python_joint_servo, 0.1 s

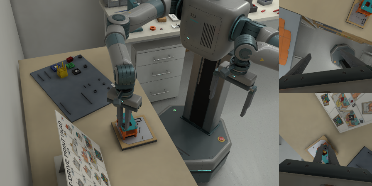R joints 93 0 -93 55 -87 89 -142, 727 52 120, 2 0 -100, 29 -96 0, 19. L joints 109 66 -87 125 109 -102 61, 454 347 251, 0 0 -100, 0 -100 0, 128. Torso joints 645. Base. Camera 1342 647 1043, -58 -49 -66, -67 74 4
right.servo_j([1.625, 0.002, -1.616, 0.965, -1.518, 1.549, -2.478])
right.gripper.move(0.019)
left.servo_j([1.907, 1.145, -1.515, 2.174, 1.894, -1.786, 1.069])
left.gripper.move(0.128)
torso.move(0.645)
base.move(0.000, 0.000, 0.000)

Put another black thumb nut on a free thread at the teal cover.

right.servo_j([1.615, 0.011, -1.619, 0.981, -1.522, 1.537, -2.470])
right.gripper.move(0.000)
